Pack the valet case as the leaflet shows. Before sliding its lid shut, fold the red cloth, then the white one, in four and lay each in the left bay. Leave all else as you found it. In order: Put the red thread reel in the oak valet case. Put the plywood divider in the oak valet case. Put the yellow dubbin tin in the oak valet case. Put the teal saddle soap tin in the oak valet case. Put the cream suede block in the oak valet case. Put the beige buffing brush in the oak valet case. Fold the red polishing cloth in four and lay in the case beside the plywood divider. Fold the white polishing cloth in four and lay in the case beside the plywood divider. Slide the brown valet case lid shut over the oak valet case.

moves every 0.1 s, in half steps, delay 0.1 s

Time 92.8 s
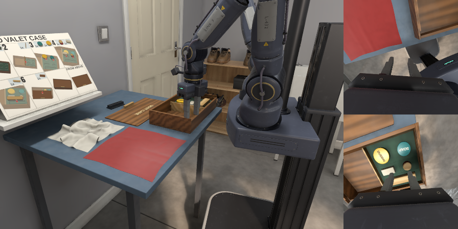C523 R533586535500600500563500577039e586472557 L519583440500600500576500565039e558467406

B509564500
B509562500
B509559500
B508552500
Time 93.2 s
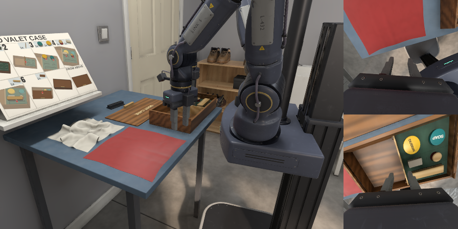C523 R521586511500600500563500577039e575472533 L507583416500600500576500565039e546467382

B506542499
B504529499
B503516500
hold
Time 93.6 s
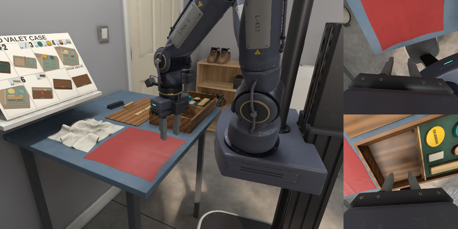C523 R514586497500600501564499577039e567472517 L500584402501600500576499565039e538467366

hold
hold
hold
hold
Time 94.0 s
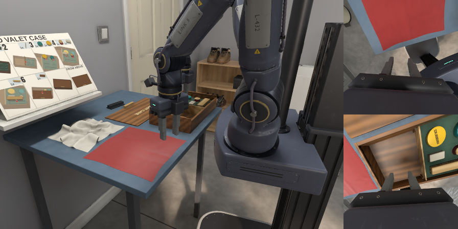C523 R514586497500600500564500577039e566472516 L500583402500600500576500565039e537467365

hold
hold
R501494489500488500500 L497502496500510500500
R501490476500474500500 L493506492500524500500
R500490455500456500500 L487512487500540500500
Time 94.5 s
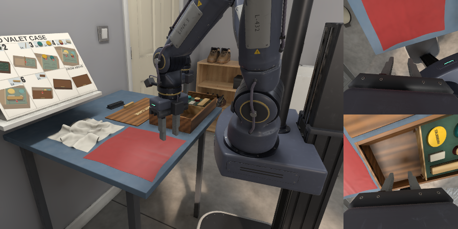C523 R514586496500600500561500579039e566472516 L499584402500600500577500563039e537467365

R500496437500438500500 L479516483500552500500
R500498420500420500500 L473522478499566502500
R499500412500410500500 L471524477499576502500
R499500408500406500500 L470526474500582500500
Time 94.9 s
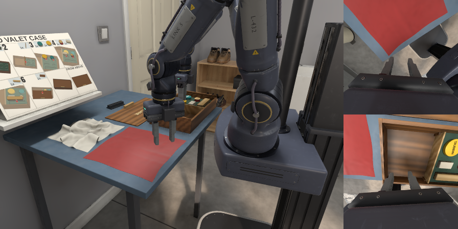C523 R513584484500600500524500597039e562473514 L495587398500600500595500532039e532468366

R499500408500406500500 L470526476500580500500
R498498405498404499500 L473526478499576502500
R498498405497404501500 L479526483499566502500
R501504413498406499500e440528481 L486540488500544500500
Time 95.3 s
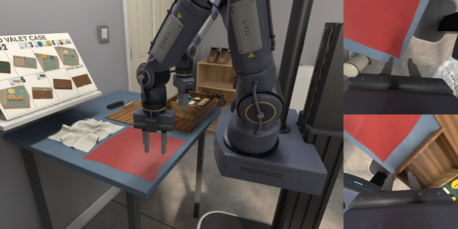C523 R513585465500600501457499590039e552475510 L489593394500600500597499477039e525471366

R500510424500414500500e438532480 L491556491500520500500
R498526441500434500500 L496554496500506500500
R500544460499460502500 L501538498
R503568477499480502500 L502522501501500503500
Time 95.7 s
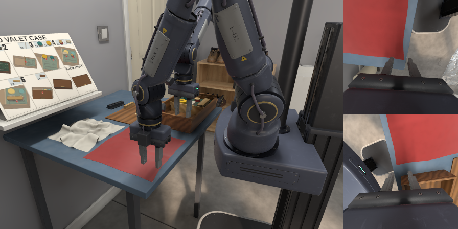C523 R512587449500600501414500551039e539482505 L486603392501600500590499457039e515476367

R503580490 L502510501
R504574497
R503552499
R502530501
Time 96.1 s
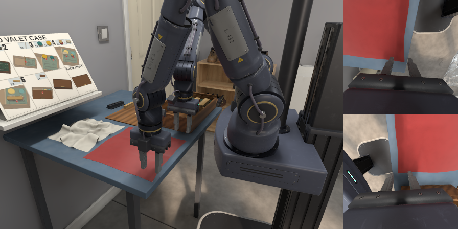C523 R512602446500600500410500543039e529488499 L486606391500600500590500457039e512477368

R501512503
hold
hold
hold
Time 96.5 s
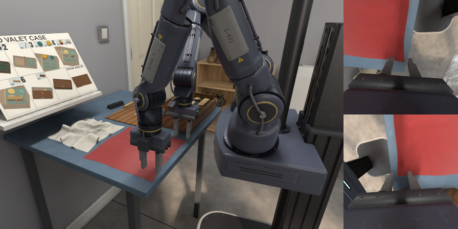C523 R512606446500600500410500543039e527490497 L486606391500600500590500457039e512477368

hold
hold
L504498502
hold
L504498502
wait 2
R503512499 L502512501
R502526496 L502526501
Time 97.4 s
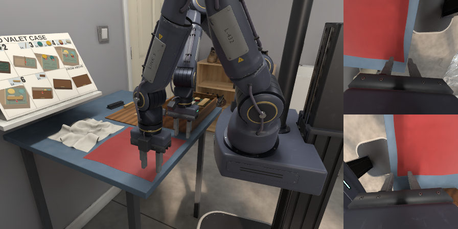C523 R512606446500600500410500543039e527490497 L486606392500600500590500457039e512477368

R501530498 L502530501
R501524498 L502524501
R501518498 L504518502
R500512496500500500461 L504512504500500500461
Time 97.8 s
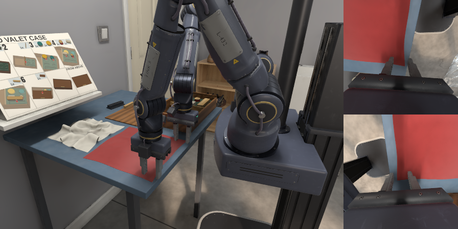C523 R512612445500600500410500543039e524493494 L486612392500600500590500457039e507480371

R500506500 L504504502
R503504504 L501500498
hold
hold
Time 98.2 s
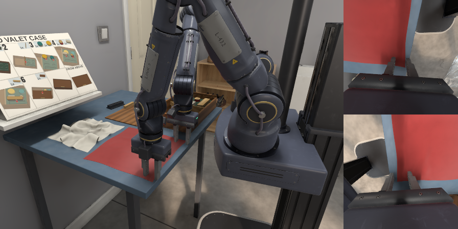C523 R512613445499600501410499543031e523494493 L486613392500600500590501457022e505481372

hold
L503502499
hold
hold
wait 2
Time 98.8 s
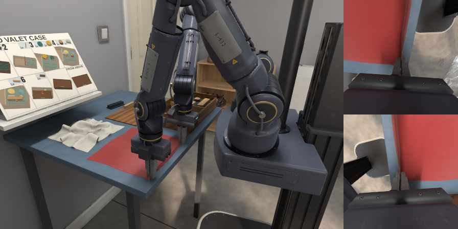C523 R512613445500600500410499543002e523494493 L486613392500600500590500457002e505481372

hold
R496482507498498499500 L496480503
R488462510 L487460507498498499500
R478444513500498500500 L478444513500496500500
R469438518 L469438518
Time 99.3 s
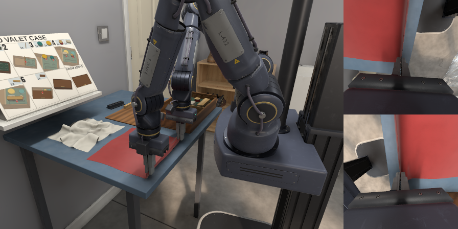C523 R510608446500600500409500542002e525493497 L484608393500600500591500458002e508479370

R452432525500498500500e523490547 L453432523
R437432533 L437430531
R422442539497500496500 L425440538497500496500
R416458543497500492500 L420456543495500493500
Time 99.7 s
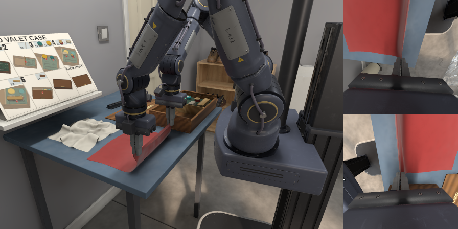C523 R499594452500600499409500541002e530490506 L473594398500600500591500459002e514476367

R411482545495500488500 L412482546493500487500
R408504546492500485500 L411506545492500485500
R413530544490500479500 L418530544489500481500
R420546540487500476500 L423544542487500478500
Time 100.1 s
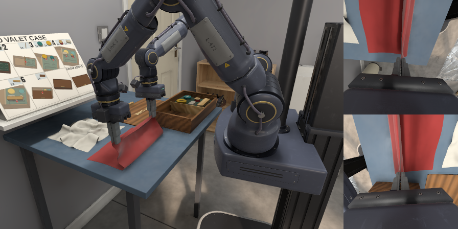C523 R480592461510599495409511541002e527497512 L455592407510599495591489459002e502483374

R434550534488500479500 L434550534488500479500
R442548531491500482500 L443548530489500481500
R452546525493500487500 L453544523491500487500
R459544520494500490500 L461544521494500490500
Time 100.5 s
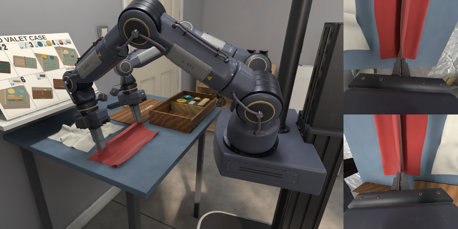C523 R466602468525596487412528539002e516515511 L441602414526596487587471461002e485502387

R468538515496500494500 L470538516496500494500
R476530513498500495526 L476532513497500496526
R487518509 L485518508
L496506503
